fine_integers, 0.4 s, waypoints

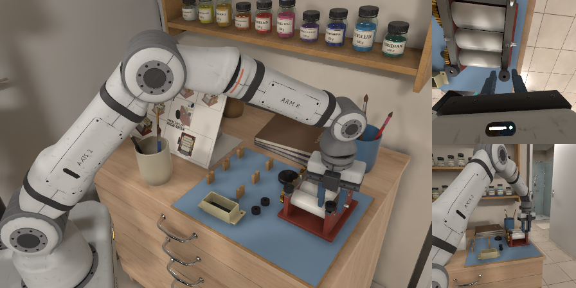R 677 -81 116, 0 0 -100, 71 -70 0, 32. Camera 295 -613 722, 19 80 -57, 96 -27 -7
67666,-8082,11573,28985,12080,26,3220

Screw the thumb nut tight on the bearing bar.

67633,-8002,11598,21035,23231,-1,3220
